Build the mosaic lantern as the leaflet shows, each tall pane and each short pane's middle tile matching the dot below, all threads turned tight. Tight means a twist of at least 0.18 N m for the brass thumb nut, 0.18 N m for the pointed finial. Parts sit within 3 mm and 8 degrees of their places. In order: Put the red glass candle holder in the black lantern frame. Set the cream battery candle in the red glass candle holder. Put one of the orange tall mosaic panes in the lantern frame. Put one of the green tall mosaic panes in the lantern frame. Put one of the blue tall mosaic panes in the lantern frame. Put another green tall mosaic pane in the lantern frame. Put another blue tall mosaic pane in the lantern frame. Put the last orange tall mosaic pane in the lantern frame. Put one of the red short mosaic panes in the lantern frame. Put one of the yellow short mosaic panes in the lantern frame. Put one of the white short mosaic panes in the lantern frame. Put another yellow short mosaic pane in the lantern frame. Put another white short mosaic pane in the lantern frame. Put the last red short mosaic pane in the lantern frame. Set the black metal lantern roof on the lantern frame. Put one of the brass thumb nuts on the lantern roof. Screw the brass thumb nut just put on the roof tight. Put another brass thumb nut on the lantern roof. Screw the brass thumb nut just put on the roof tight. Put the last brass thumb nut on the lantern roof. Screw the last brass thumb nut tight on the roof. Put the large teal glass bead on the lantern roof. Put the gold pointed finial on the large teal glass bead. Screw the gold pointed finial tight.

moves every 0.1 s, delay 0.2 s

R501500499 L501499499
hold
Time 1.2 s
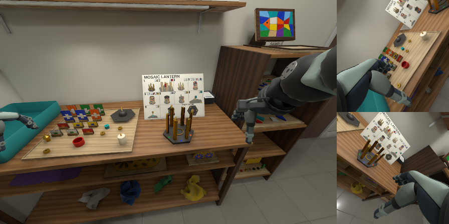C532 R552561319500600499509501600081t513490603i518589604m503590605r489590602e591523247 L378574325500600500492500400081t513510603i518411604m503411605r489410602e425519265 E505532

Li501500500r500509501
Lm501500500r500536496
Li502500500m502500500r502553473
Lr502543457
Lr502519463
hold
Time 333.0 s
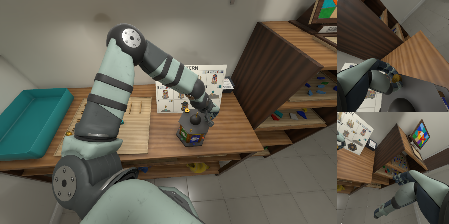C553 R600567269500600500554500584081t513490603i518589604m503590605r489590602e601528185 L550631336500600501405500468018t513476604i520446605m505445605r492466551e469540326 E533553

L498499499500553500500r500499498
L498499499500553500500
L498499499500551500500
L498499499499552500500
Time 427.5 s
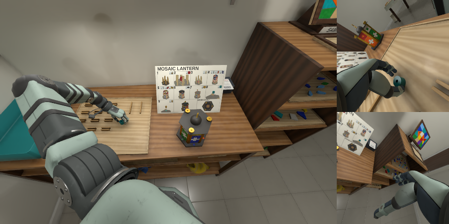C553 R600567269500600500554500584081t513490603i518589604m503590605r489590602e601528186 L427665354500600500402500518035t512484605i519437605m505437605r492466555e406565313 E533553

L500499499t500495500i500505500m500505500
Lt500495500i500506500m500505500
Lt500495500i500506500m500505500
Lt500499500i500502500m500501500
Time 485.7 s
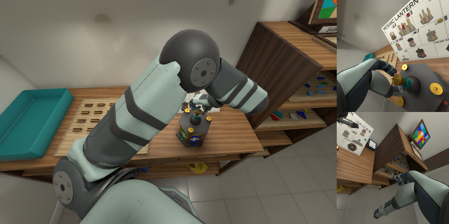C553 R599567269500600500554500584081t513490603i518589604m503590605r489590602e600528186 L533614336499600500578501437036t512485604i520437605m505436606r492466555e507530293 E533553

Lt500496500i500504500m500505500
L498500500500502499500t500501500i500505500m500505500
Lt501496499i500501499m500502499
L499500499500503500500t501488497i500504499m500503498r500500498
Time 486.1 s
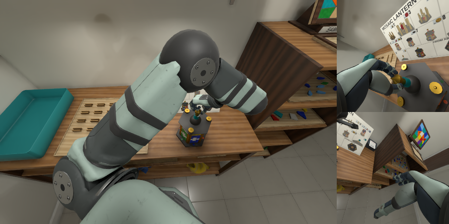C553 R599567269500600500554500584081t513490603i518589604m503590605r489590602e600528186 L533614336499600499577500436024t512479605i520443605m505443605r492466555e506530293 E533553

L499500499500505500500t501486497
L499500499500514500500t501488497i499505499m500504499r500500497
L498500500500525500500i499506499m500506499
L498500500500536500500r500500498
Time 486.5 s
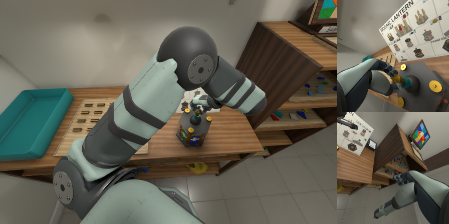C553 R599567269500600500554500584081t513490603i518589604m503590605r489590602e600528186 L533615336499600499571500430022t513477604i520444605m505443605r492466553e504527293 E533553

L498500500500545499500r500500498
L499500499500548499500t500488497m500505498r500500498
L499500499500548500500t500487496i499506498m500505498r500500498
L499500499500548500500t500486496m500506498r500500498e456491521
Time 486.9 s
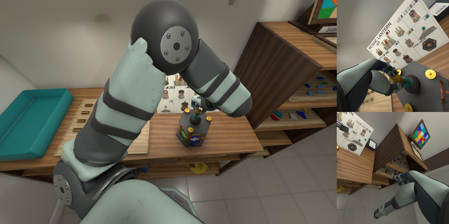C553 R599567269500600500554500584081t513490603i518589604m503590605r489590602e600528186 L533615336499600500520500402021t514478604i520444605m505444605r492466551e491519295 E533553

L499500499500548499500r500499498
L498500499499548499500
L498500499500548500500
L498500498500548500500
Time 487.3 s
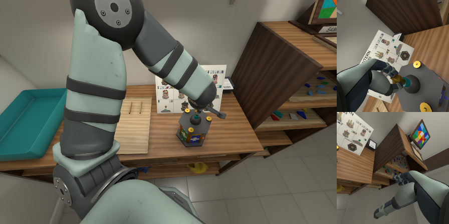C553 R600567269500600500554500584081t513490603i518589604m503590605r489590602e600528186 L534614335499600500449500414021t513477604i520444605m505443605r492465548e470517305 E533553

L498500498500548500500t500485496i499507498m500507497r500499499
L498500498500549500500i499508498m500508497
L498500498500549500500t500485496
L499500499500549500500
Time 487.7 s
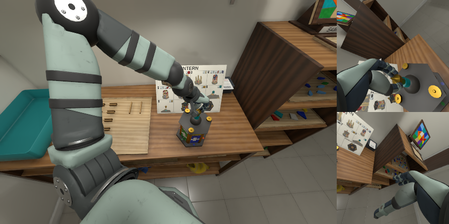C553 R600567269500600500554500584081t513490603i518589604m503590605r489590602e601528185 L534614335500600501404500471021t513477604i520444605m505443605r492464547e453524315 E533553

L499500499500549500500
L499500499500548500500
L499500499500549500500
L498500499500548500500
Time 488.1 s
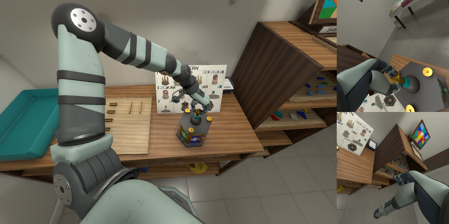C553 R600567269500600500554500584081t513490603i518589604m503590605r489590602e601528185 L533614335500600501410500543021t512477604i520445605m505443605r492464547e458530320 E533553

L498500499500546500500
L498500498500539500500
L498500498500530500500
L498500498500517500500
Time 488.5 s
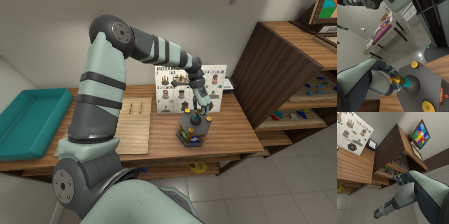C553 R600567269500600500554500584081t513490603i518589604m503590605r489590602e600527185 L533614335501600500461500592021t512478604i520445605m505443605r492464547e473535321 E533553

hold
hold
L498499498t500488497i499505499m500505499
L498498498t500496499i500502499m500502499
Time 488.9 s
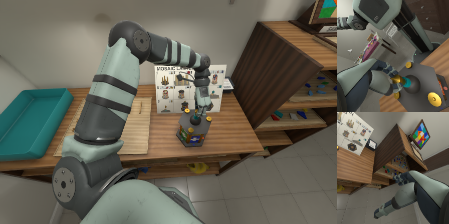C553 R599567269500600500554500584081t513490603i518589604m503590605r489590602e600528185 L533614335501600500482500598021t513478604i520445605m505444605r492464547e477536321 E533553

L498497498t500501500i500499500m500499500
L498497499500498500500
L498497499500491500500i500499500m500499500
L499498499500481500500t500500499i500498500m500499500
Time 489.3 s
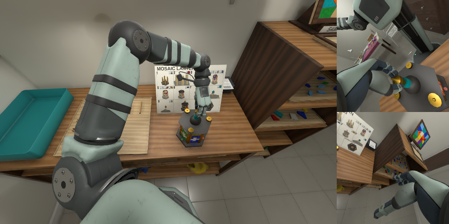C553 R599567269500600500554500584081t513490603i518589604m503590605r489590602e600528185 L533614335501600500481500598024t513480605i520444605m505443605r492464547e477535321 E533553

L499499499500472500500t500502500i500496500m500497500
L499499499500466500500t500505500i500494500m500495500r500501502
L499499499500463500500i500495500r500501504e468494501
L500499499500464500500t500503500r500501504
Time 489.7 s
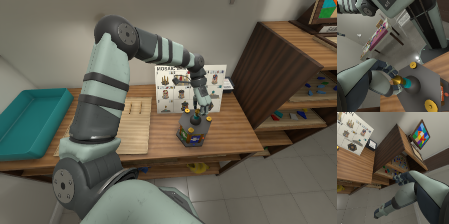C553 R600567269500600500554500584081t513490603i518589604m503590605r489590602e600528185 L533613335501600501444500583030t513482604i520440605m505439605r492464547e467532321 E533553

L499499499500470500500r500501505
L500499499500476500500i500499500m500499500r500501504
L500500499500487500500r500501503
Lr500500502
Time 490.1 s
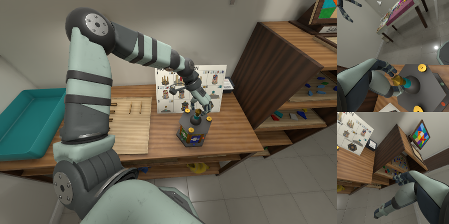C553 R600567269500600500554500584081t513490603i518589604m503590605r489590602e601528186 L533613335500600500412500548036t513485604i520437605m505437605r492466553e457530320 E533553

hold
hold
hold
L499500500501498499500t500498500i500501500m500502500
L500501501501496499500t500495500i500504500m500505500
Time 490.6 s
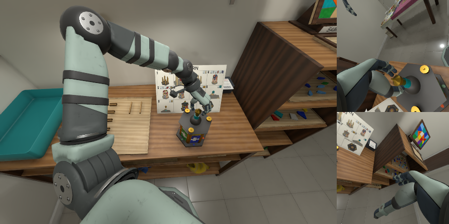C553 R600567269500600500554500584081t513490603i518589604m503590605r489590602e600528186 L533613335500600500411500546036t513485604i520437605m505436605r492466555e456530320 E533553

L500502501
L499502500t500496500i500504500m500505500
Lt500496500i500504500m500505500
L499500499t500496500i500504500m500505500
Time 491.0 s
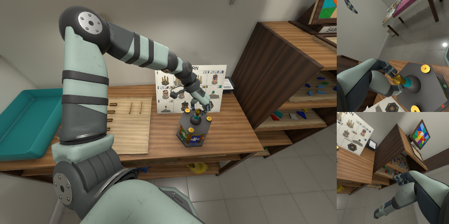C553 R600567269500600500554500584081t513490603i518589604m503590605r489590602e600528186 L533614335501600501409500543028t513481604i520440605m505441605r492466555e456530320 E533553

Lt500499500i500504500m501500500
Lt500494499i500502500m500503499
Lt502481494i499507498m500509496r500500498
L499500499500501500500t503470487i498513495m499515493
L499500499500505500500t503469487i498515495m499516493r500500497
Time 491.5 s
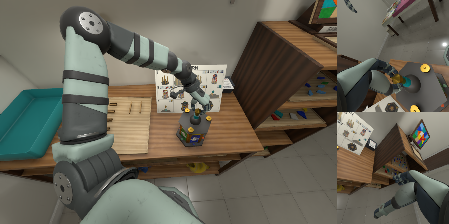C553 R600567269500600500554500584081t513490603i518589604m503590605r489590602e600528186 L533614335501600501409500543022t513478604i520443605m505444605r492466555e456530320 E533553

L499499499500511500500t503469487i498516495m500517493
L499499499500517500500t502476491i499512496m500513495r500500498
L499499499500520500500t502477491r500500498
L498500498500522500500t501474489i498514495m500514494r500500498
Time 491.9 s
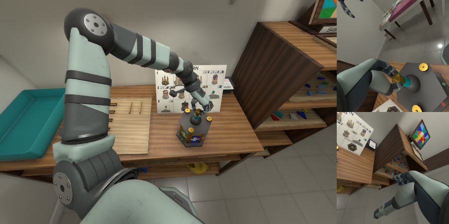C553 R600567269500600500554500584081t513490603i518589604m503590605r489590602e600528185 L533614335501600501417500556020t514477604i520444605m505445605r492466552e459531321 E533553

L498500499500522499500t500470487i498515495m501515493r500500498
L498499499500522500500t500469486i498516495r500500498
L497499498500522500500r500499498
L497499498500522500500m499516493
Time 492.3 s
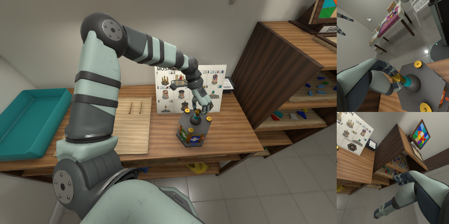C553 R599567269500600500554500584081t513490603i518589604m503590605r489590602e600528185 L533615335502600501440500580020t516477604i521444605m506445605r492466549e466533322 E533553

L497499498500521500500
L496499499500519500500t498470487r499499499
L496499499500514500500
L496499499500508501500
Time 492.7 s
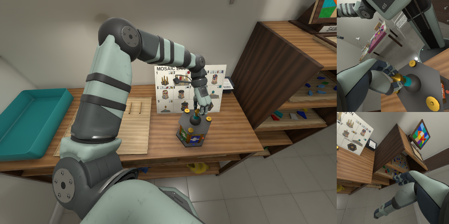C553 R599567269500600500554500584081t513490603i518589604m503590605r489590602e600528185 L533615335502600500468500595019t518476604i521444605m504446605r492465548e473535322 E533553

Lt495470487
hold
hold
Lt496484495i498508498m500508497
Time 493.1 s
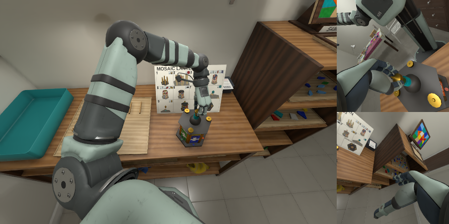C553 R599567269500600500554500584081t513490603i518589604m503590605r489590602e600528185 L533615335501600500474500597019t518476604i521444605m504446605r491464547e475536321 E533553

Lt501500500i500501500m500501500
Lt500501500i500499500m500499500
hold
Lt500500499i500499500m501500500
Li500498500m501500500
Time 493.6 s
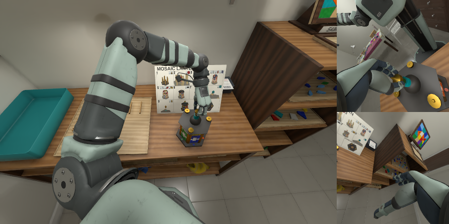C553 R599567269500600500554500584081t513490603i518589604m503590605r489590602e600528185 L533614335501600500474500597023t518478604i521442605m504443606r491464547e475536322 E533553

Lt500505500i500495500m500496499
Lt497507501i500494500m501493499r500501504
Lt496506501m501493499r501502505
Lt496503500i499499500m501497500r501502506
Lt497501500r500501504
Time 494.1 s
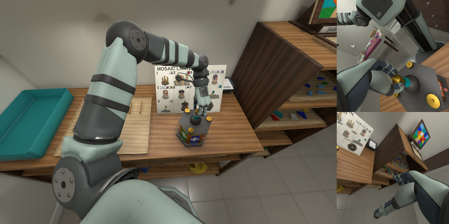C553 R600567269500600500554500584081t513490603i518589604m503590605r489590602e600528185 L533614335501600500474500597033t517483604i521437605m505438605r491465549e475536322 E533553

Lr500500503
hold
Lt499500500
L499499499
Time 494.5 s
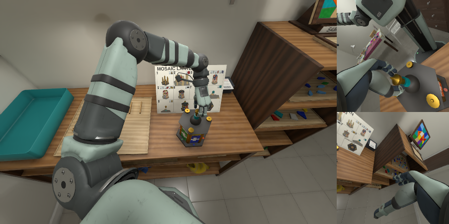C553 R600567269500600500554500584081t513490603i518589604m503590605r489590602e600528185 L533614335501600500474500597036t513485605i520437605m505436605r492466555e475536322 E533553

hold
L499498499
L499497499
L499497499
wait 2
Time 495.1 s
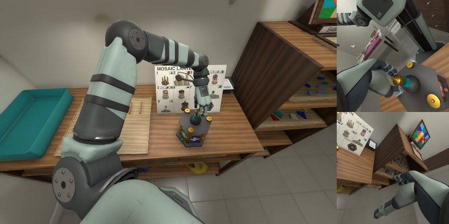C553 R600567269500600500554500584081t513490603i518589604m503590605r489590602e600528185 L533614335501600500474500597036t513485605i520437605m505436605r492466555e475535321 E533553

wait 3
L499490500t500503500i500496500m500497500
L498480501500499499500t500507500i500493500m500493500
L492476506500493499500t500510500i500490500m500491500
L486477513500486500500t500509500i500491500m500491500
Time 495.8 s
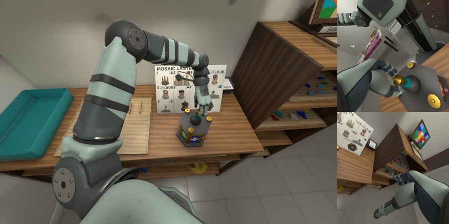C553 R600567269500600500554500584081t513490603i518589604m503590605r489590602e600528185 L533611335501600500474500597039t513486605i520435605m505434605r492466555e473534321 E533553

L481482520500479500500
L477489525499474500500
L475494526499473500500
L475497526500472501500
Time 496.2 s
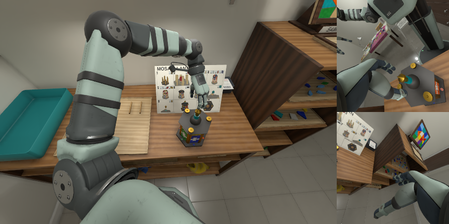C553 R600567269500600500554500584081t513490603i518589604m503590605r489590602e600528186 L527602343502600500451500587059t513496605i520425605m505425605r492466555e461531321 E533553

L476499526500473501500
L477500526500473500500
L477500525500473500500e474503499
L476501525500473501500e475504499
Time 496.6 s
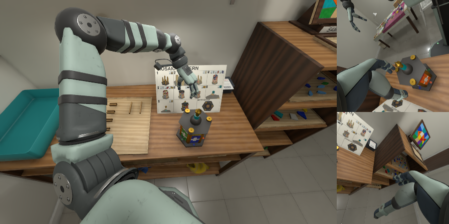C553 R600567269500600500554500584081t513490603i518589604m503590605r489590602e601528185 L516601355501600500419501559060t513497605i520424605m505424605r492466555e449531320 E533553

L476505525500473501500e479504498
L478508524500475500500
L484506519501480500500
L489505512501486500500
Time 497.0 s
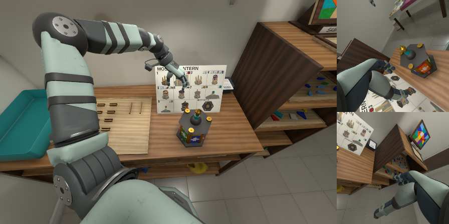C553 R600567269500600500554500584081t513490603i518589604m503590605r489590602e601528186 L506603366500600500402501521060t513497605i520424605m505424605r492466555e439533319 E533553

L494503505501493500500
hold
hold
hold
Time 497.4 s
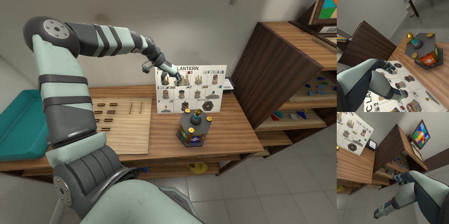C553 R600567269500600500554500584081t513490603i518589604m503590605r489590602e601528185 L502605371501600501400501503060t513497605i520424605m505424605r492466555e437533319 E533553

hold
hold
hold
L501499498
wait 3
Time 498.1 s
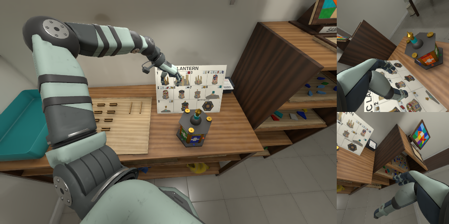C553 R600567269500600500554500584081t513490603i518589604m503590605r489590602e601528185 L502605371501600501400501503060t513497605i520424605m505424605r492466555e437533319 E533553

hold
hold
hold
hold
